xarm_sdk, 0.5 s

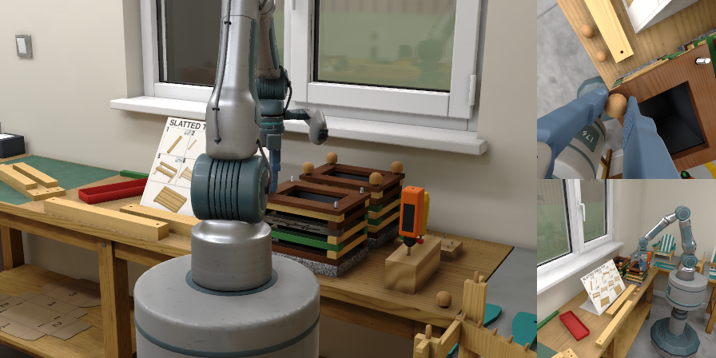R 445 17 186, 0 0 -100, 44 -90 0, 30. Base. Camera -1130 -325 647, 94 21 -27, 22 -98 0
arm.set_servo_cartesian([444.9, 16.6, 186.5, 180.0, 0.1, 25.9])
arm.set_gripper_position(282)
base.move(0.0, 0.0, 0.0)

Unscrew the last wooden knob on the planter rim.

arm.set_servo_cartesian([448.9, 20.7, 187.4, 179.9, 0.1, 49.6])
arm.set_gripper_position(184)
